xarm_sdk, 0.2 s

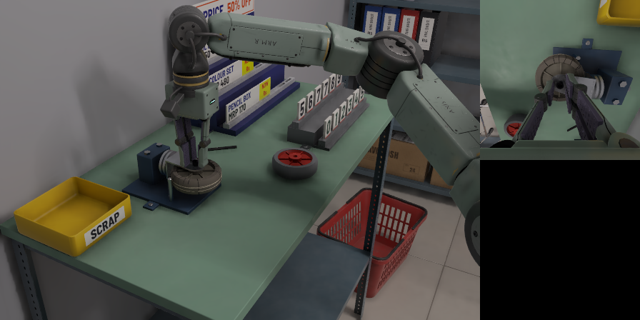R 728 -248 96, -1 -1 -100, 93 -37 0, 20. Base. Camera 563 602 559, 8 -87 -48, -100 -9 0
arm.set_servo_cartesian([728.5, -248.4, 95.5, -179.8, 0.4, 68.4])
arm.set_gripper_position(141)
base.move(0.0, 0.0, 0.0)

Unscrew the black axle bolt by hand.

arm.set_servo_cartesian([728.7, -248.3, 95.7, -179.8, 0.4, 40.8])
base.move(0.1, 0.0, 0.0)
